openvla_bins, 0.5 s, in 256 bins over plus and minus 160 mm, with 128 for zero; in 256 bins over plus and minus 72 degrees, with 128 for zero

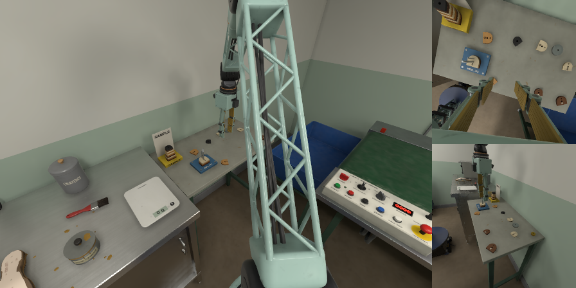R 60 -76 1091, -1 81 59, 63 -45 63, 66. Camera 779, 0 -80 -60

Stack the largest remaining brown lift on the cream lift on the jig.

215 98 179 128 116 119 96
